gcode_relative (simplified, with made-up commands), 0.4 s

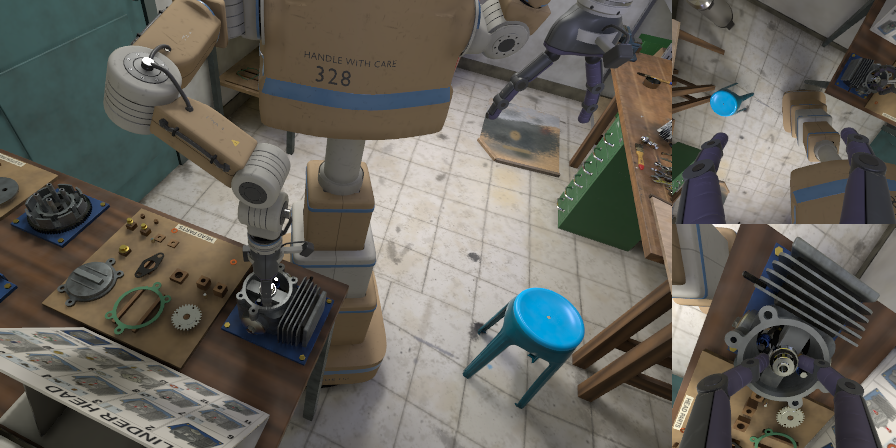R 386 -191 79, 0 0 -100, 100 1 0, 30, tips 0 -24 146, 0 22 146. L 345 221 485, 0 0 -100, 0 -100 0, 126, tips 0 75 146, 0 -74 147. Base. Camera 841 -165 790, -66 14 -74, 9 99 10

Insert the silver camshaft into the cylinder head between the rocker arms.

T1 G91 G1 X0.0 Y0.0 Z0.0 A0.0 B0.0 C0.0 S33.1
T1 M100 (thumb) 0.0 -2.3 0.4
T1 M100 (index) 0.0 3.1 0.2
